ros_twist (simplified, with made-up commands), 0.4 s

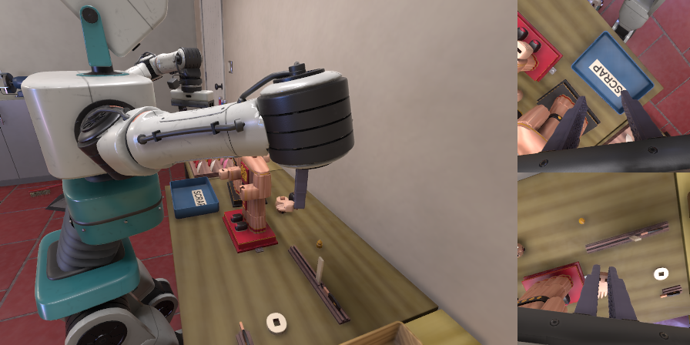R 402 -293 192, 1 0 -100, -62 -78 0, 13. L 321 144 237, 0 0 -100, -65 76 0, 57. Base. Camera -1 -704 518, 52 75 -41, 83 -56 1

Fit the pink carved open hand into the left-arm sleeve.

right_twist: {linear: {x: -0.123, y: 0.155, z: 0.111}, angular: {x: 0.00, y: 0.00, z: 0.66}}
right_gripper: {position: 0.000}
left_twist: {linear: {x: 0.000, y: 0.000, z: 0.000}, angular: {x: 0.00, y: 0.00, z: 0.00}}
left_gripper: {position: 0.057}
cmd_vel: {linear: {x: 0.000, y: 0.000}, angular: {z: 0.000}}
